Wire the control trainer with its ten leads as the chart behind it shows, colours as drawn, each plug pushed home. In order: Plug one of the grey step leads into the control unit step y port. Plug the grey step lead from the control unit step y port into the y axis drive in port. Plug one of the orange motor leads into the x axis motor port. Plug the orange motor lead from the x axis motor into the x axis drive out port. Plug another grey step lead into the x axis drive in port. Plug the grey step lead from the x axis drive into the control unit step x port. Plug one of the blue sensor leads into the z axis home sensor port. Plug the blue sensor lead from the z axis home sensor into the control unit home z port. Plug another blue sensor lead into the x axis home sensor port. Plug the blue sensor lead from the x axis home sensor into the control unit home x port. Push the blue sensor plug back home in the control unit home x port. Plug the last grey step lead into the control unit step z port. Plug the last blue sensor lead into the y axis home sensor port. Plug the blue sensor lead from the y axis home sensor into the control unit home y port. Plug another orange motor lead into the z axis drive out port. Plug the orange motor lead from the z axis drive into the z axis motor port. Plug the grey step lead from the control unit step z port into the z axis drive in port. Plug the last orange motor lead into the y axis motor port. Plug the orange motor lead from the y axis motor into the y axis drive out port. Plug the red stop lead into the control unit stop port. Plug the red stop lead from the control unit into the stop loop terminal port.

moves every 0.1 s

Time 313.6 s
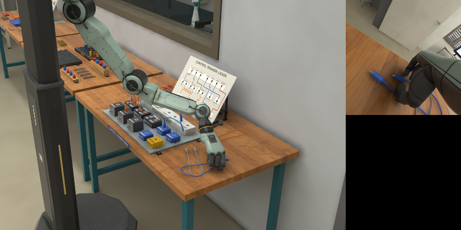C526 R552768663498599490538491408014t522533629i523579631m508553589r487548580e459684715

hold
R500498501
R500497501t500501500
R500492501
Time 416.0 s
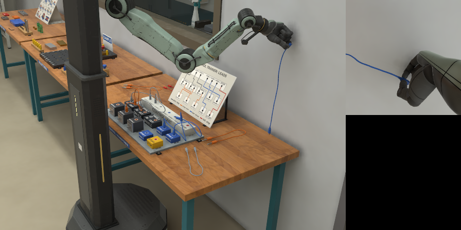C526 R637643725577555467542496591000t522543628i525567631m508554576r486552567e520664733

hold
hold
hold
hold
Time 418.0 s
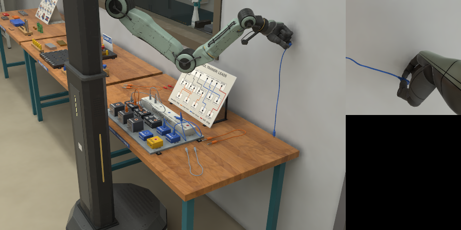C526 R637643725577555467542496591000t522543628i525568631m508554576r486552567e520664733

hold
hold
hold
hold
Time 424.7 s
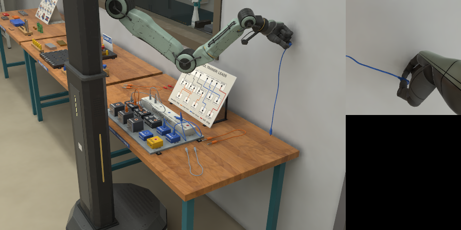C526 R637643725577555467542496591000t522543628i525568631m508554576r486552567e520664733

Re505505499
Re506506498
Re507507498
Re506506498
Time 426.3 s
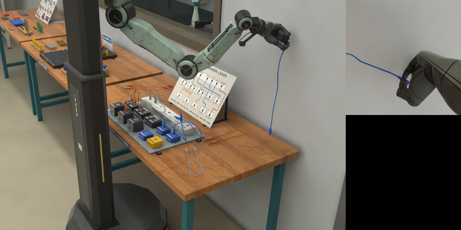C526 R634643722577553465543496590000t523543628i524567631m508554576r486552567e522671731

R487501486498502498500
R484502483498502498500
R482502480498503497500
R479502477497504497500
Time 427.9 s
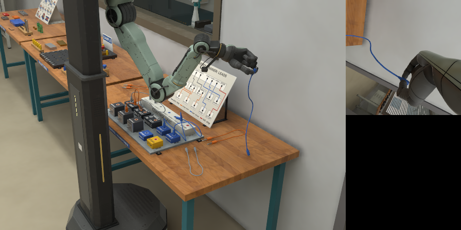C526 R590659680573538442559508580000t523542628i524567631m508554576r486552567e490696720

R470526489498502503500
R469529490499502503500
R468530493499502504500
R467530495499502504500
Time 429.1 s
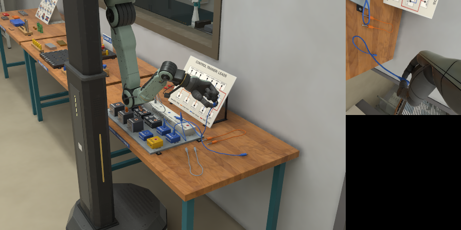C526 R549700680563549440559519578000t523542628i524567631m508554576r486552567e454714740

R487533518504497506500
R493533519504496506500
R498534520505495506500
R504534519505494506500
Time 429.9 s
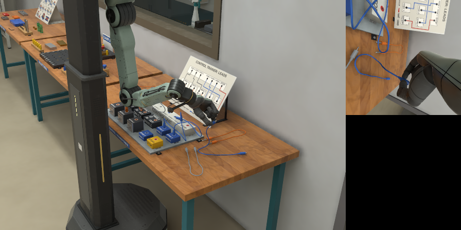C526 R553731696560569459543515589000t523542628i524567631m508554576r486552567e450715747

R523534506508494509500
R525533503509494509500
R525532500509495509500
R523530497509497510500
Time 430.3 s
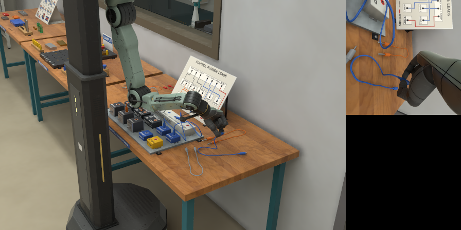C526 R563747697551582474534509594000t523542628i524567631m508554576r486552567e462713738

R522529495510498510500
R520526495510498510500
R517523495509498510500
R514521494508499510500
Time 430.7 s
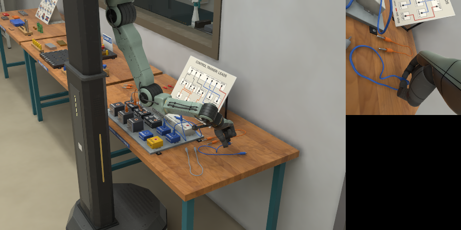C526 R571759696538592488530500595000t522543628i524567631m508554576r486552567e476706728

R512519495507499509500
R510515496506499508500
R508512497506500507500
R506510498505500506500
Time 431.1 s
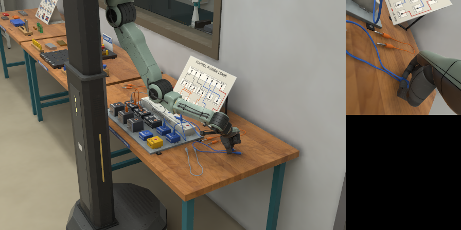C526 R575766695526596497530494595000t522542628i524567631m508554576r486552567e488697719

R504508498504500505500
R502505499503500505500
R501503499503500504500
R501502500502500502500
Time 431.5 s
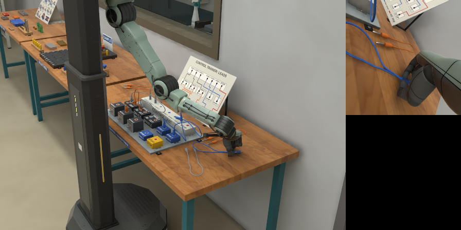C526 R576768694520598502530492595000t522542628i524567631m508554576r486552567e495690714

R500501500501500501500
hold
hold
hold
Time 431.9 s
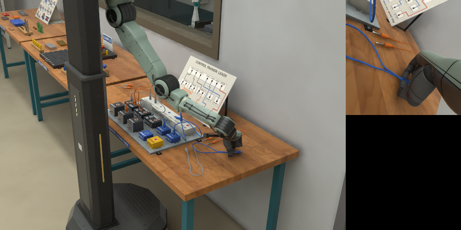C526 R576768694519598503530491595000t522542628i524567631m508554576r486552567e495689713

R500501500
hold
hold
R501499501
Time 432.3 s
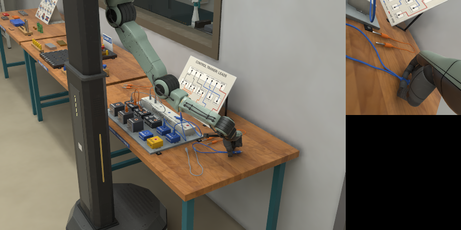C526 R576768694519598503530491595000t522542628i524567631m508554576r486552567e496689713

R501496503
R502492505
R502489507
R504490511500498500500
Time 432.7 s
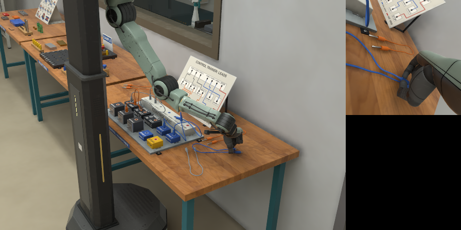C526 R576764697519598503530491595000t522542628i524567631m508554576r486552567e494691715

R506494515500496500500
R508497519500494500500
R508499523500494500500
R508500523501494500500
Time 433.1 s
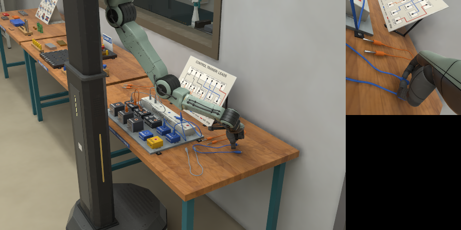C526 R580763706519598504522492597000t522542628i524567631m508554576r486552567e497691718

R507502520501494500500
R506504514500496500500
R504507510
R502508506
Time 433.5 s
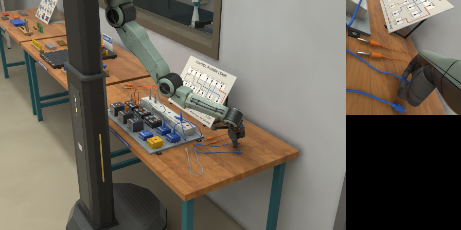C526 R582766712518598505517491598000t522542628i524567631m508554576r486552567e500690720

R501508504
R501506503
R501504502
hold
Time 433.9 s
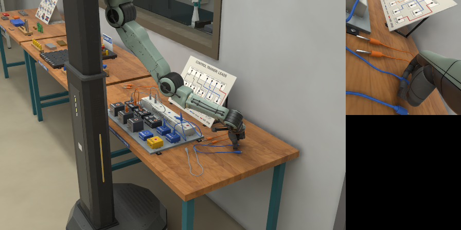C526 R582768713518598506517491598000t522542628i524567631m508554576r486552567e501689721

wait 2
Rt500505498i501494497
Rt501500500i500499500
Rt500499500i500501500
hold
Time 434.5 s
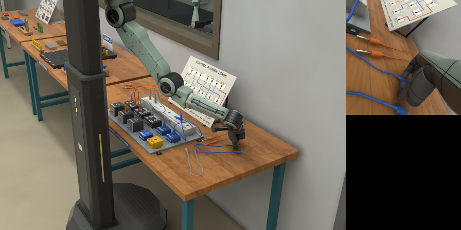C526 R582768713519598505517491598001t522541629i524568632m508554576r486552567e501689721

Rt500500499i500501499
Rt500499499
Rt500495500i499505500m500500501r500500501
Rt501491502i499510500m500499506r500498505
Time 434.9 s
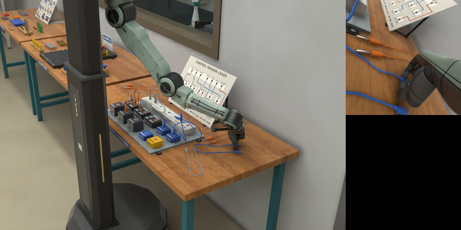C526 R582768713519598505517491598002t522540628i524570631m508554576r486552567e501689721

Rt500494501i499507500m500500507r500497508
Rt500499500m500500507r500497508
Rt500502500m500500507r500499506
Rt500502500m500499506r500500504
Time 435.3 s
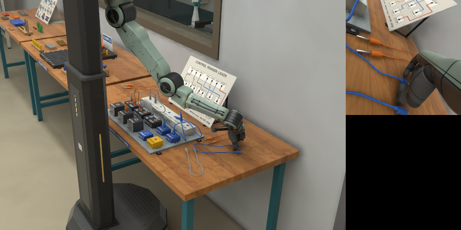C526 R582768713519598505517491598012t522534629i523578631m508553585r487548577e501689721

R500499500
hold
R500496500r500500501
R500493500
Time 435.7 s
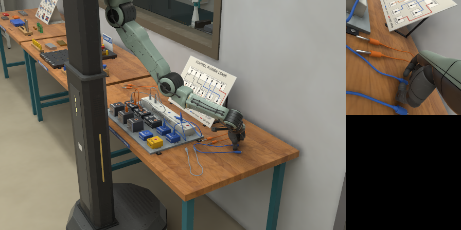C526 R582767713519598505517491598010t522535629i523578631m508552589r487548579e500689721

R500488500
R500483500
R500478503500500501500m500500501
R500473508501501502500
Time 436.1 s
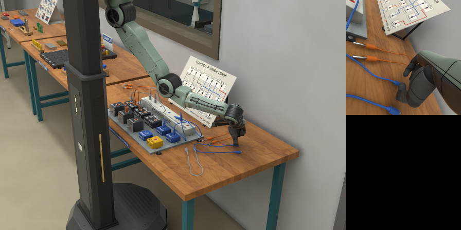C526 R582760713518598505517492598010t522535629i523578631m508552589r487548580e499691722

R501471515502502504500
R502471522503503506500
R503475526503503508500
R503480527504503508500
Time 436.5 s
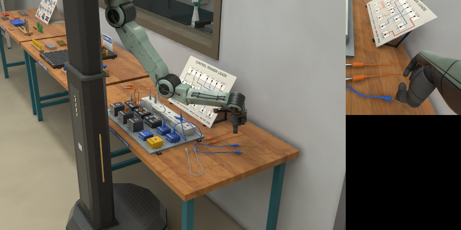C526 R582749721512599507521490597010t522535629i523578631m508552590r487548580e499693726

R502486524504503507500
R501492516502503505500
R500496509501502503500
hold
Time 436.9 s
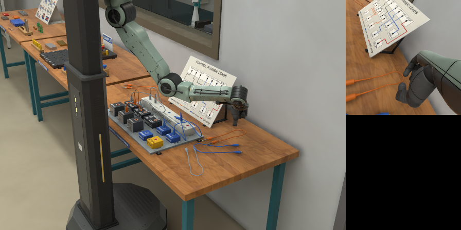C526 R583743730503599510527489596010t522535629i523578631m508552590r487548580e500693729

hold
hold
R500500500 B498500500
B491500500
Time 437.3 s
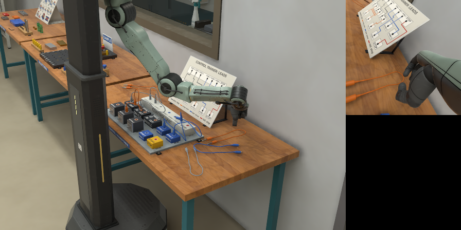C526 R582744730503599511527489596010t522535629i523578631m508552590r487548580e500693729

B482500500
B472500500
B464500500
B456500500
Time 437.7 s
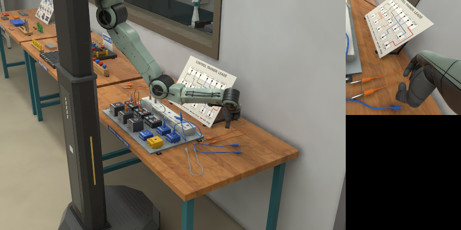C526 R571744722503599511527489596010t522535629i523578631m508552590r487548580e490693723

B450500500
B445500500
B442500501
B441500501
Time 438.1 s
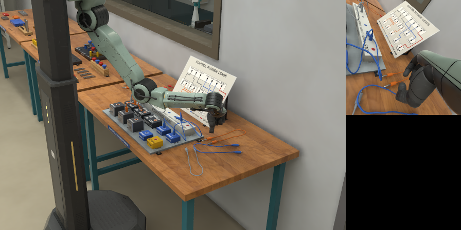C526 R550744710503599511527489596010t522535629i523578631m508552590r487548580e470693710

B441500500
B442500500
B445500500
B450500500
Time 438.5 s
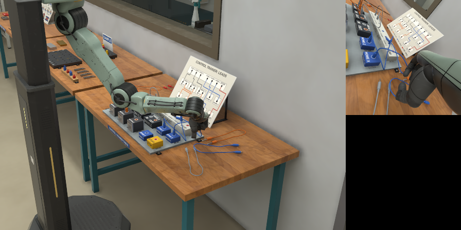C526 R529743696503599511527489596010t522535629i523578631m508552590r487548580e448693697

B456500500
B463500500
B472500500
B482500500
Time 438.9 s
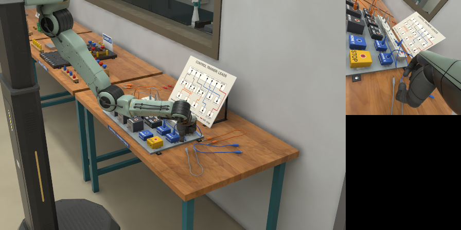C526 R516743688503599511527489596010t522535629i523578631m508552590r487548580e434693688

B491500500
hold
hold
hold
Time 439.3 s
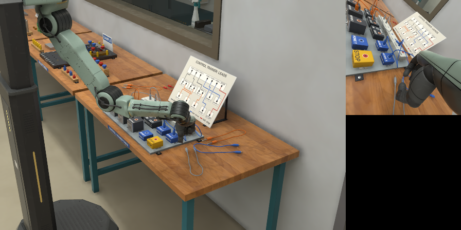C526 R516744688503599511527489596010t522535629i523578631m508552590r487548580e432693687

hold
R499494500
R500488502
R501480506500500501500
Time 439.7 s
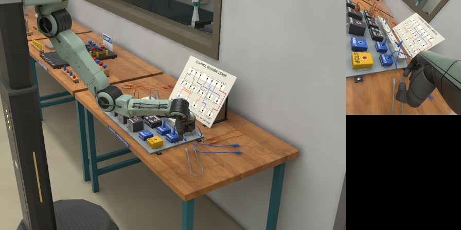C526 R515740688503599511527489596010t522535629i523578631m508552590r487548580e433693687

R501472511501501502500
R502464517502502503500
R501461524502502505500
R502462532503503507500
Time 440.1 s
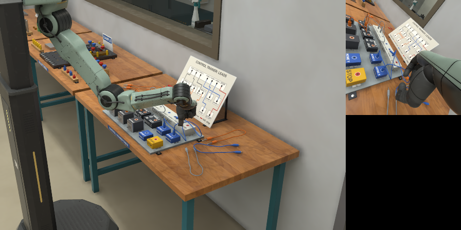C526 R516724697497599513531489595010t522535629i523578631m508552590r487548580e435692689

R503467539504504509500
R504473544504504509500
R504479547504505510500
R504484550505505510500
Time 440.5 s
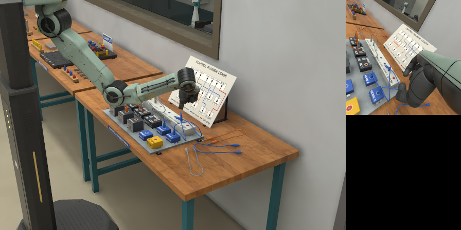C526 R516713717484597519539489591010t522535629i523578631m508552590r487548580e439690696

R504489552506505510500
R504495552505506511500
R504501552505506511500
R504509549505506510500
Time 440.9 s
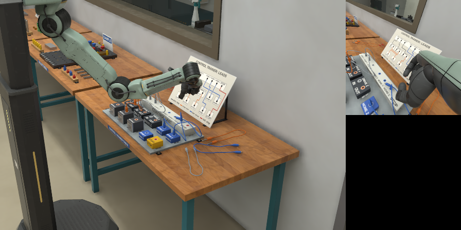C526 R517711741470591527548490587010t522535629i523578631m508552590r487548580e442689705

R503516544505505509500
R502524535504504508500
R502530526503504506500
R501535515502503503500
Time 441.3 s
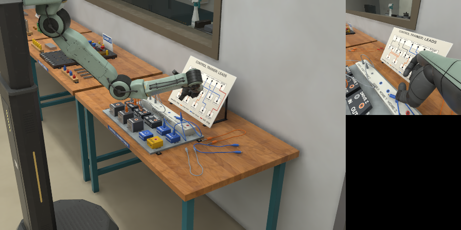C526 R518722756461586533554492584010t522535629i523578631m508552590r487548580e443689711

R500537507
R500537502501501500500
R500535500
R500530499
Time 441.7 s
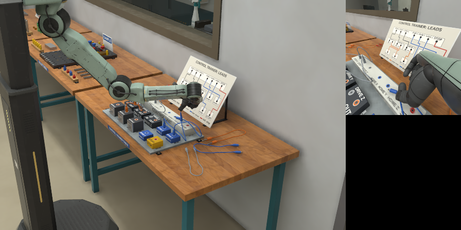C526 R518738757460585535555492583010t522535629i523578631m508552590r487548580e442690712

R500524499
R500516499
R500509500
R500504500
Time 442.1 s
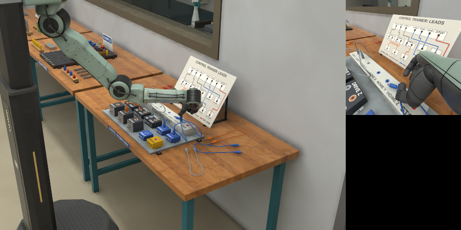C526 R518744757461585535555491583010t523535629i523578631m508552590r487548580e442690712

R500502500
hold
Rt499500500
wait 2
R497501503i500499500
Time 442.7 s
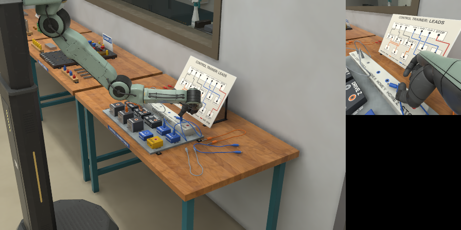C526 R518744756461585535555491583010t523535629i523578631m508552590r487548580e442690712

R494501505t500503499i501497499m500500498r500500498
R490502508500501499500t500500499i500499500m500501500r500500499
R487503510t500502499i500497499m500500499r500500499
R488506509t500500501i500501500m500500501r500500501
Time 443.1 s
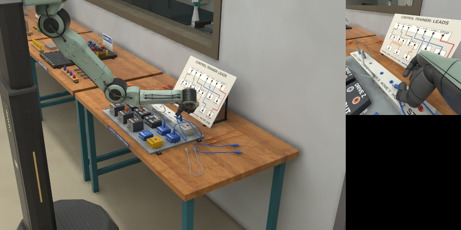C526 R513745760462586535556491583007t522537627i524575630m508552589r487548579e437694713

R491509507
R494513505t500499502i500501500
R497517502
R499519501t500497503
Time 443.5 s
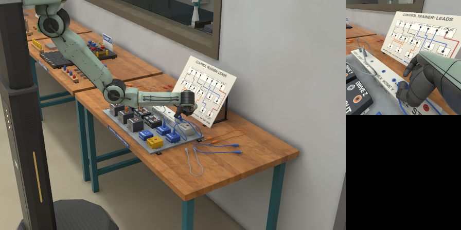C526 R512750761462586535556491583006t523539627i524576630m508552589r487548579e435695714

R500520501t499496504
R500515501t500497502
R500509499
R500506499
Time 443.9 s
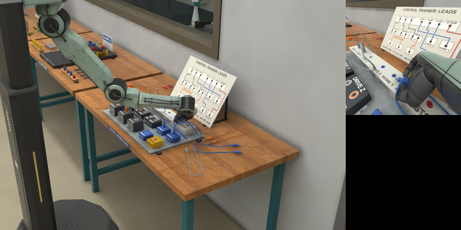C526 R512755761462585535556491583009t523536629i524576630m508552589r487548579e436695714

R500505499
R500505500t498498501
hold
hold
Rt497500501i500499501
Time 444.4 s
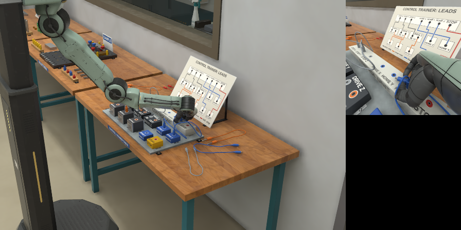C526 R512755761462586535556491583008t524536629i524576630m508552589r487548579e437694714

Rt497504500i500495500
Rt498504500
Ri501495500
Ri501495500
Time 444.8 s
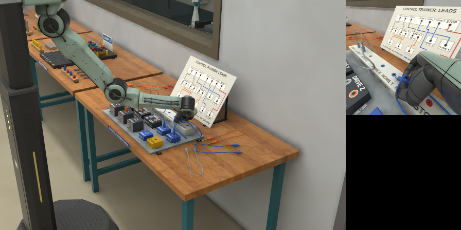C526 R512756761462586535556491583002t524540628i524571631m508552589r487548579e437694714

Rt498501501i501495500
Rt498502501i500495500
Rt498499501i500499500
Rt498502499i500497498m500500499r500500499
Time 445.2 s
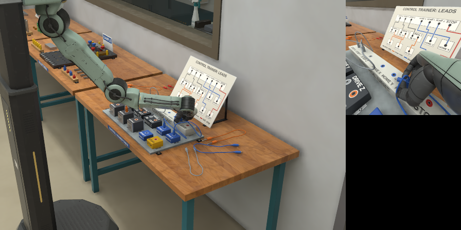C526 R512756761462586535556491583001t524540628i525568631m508552589r487548579e437694714

Rt498504499i501495498m500499496r500500496
hold
Ri501496498m500500496r500500496
Rm500500496r500500497
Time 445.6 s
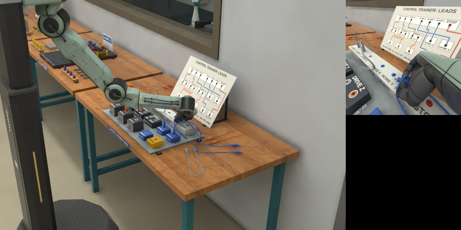C526 R512756761462586535556491583000t524541628i525566631m508552585r487548575e437694714

Rm500500496r500500497
Rm500500496r500501497
Rt499505499i501495498m500500497r500501497
R500502501t499509497i501492496m500501497r500501498
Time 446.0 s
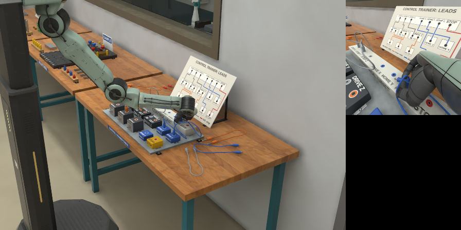C526 R512756761462586535556491583000t524541628i525566631m508552580r487549571e437694714

R500500501t500511495i502489494m500501497r500501498
R500498501r500501498
R500495500t500512495m500501498r500501498
R500491500t500508497i501492496m500501498r500501498
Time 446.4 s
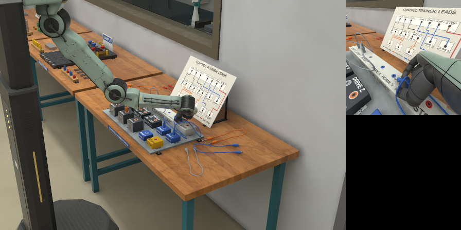C526 R512754761462586535556491583000t523541629i526566631m508554577r486551568e436695714

R499490500t499506498i500495498m500501498
R499490500i500494497r500501499
R500490500
R501491500
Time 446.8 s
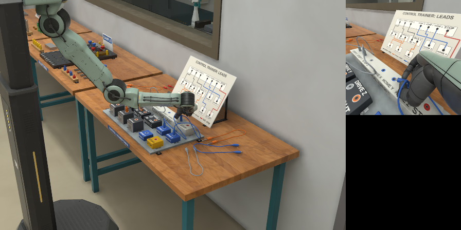C526 R512750761462586535556491583000t522541629i525566631m508554576r486552567e435696714

R500494500
hold
R500499500
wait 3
R498500502500501500500
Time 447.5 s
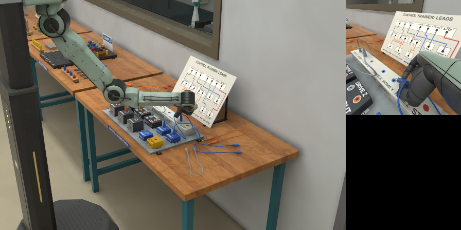C526 R512749761462586535556491583000t522541629i525566631m508554576r486552567e435696714

R496501505500503500500
R492503509499504500500
R489503512499505500500
R488504514500506500500
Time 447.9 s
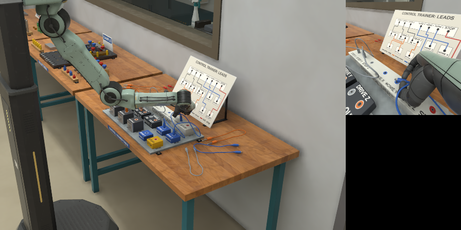C526 R509749764464586536560492579000t522541629i525566631m508554576r486552567e429700715

R488504515500507500500
R488505514500507500500t501507497i501493496
R489505513500506500500t501508497i502492496
R491506511500505500500t501510496i502491495
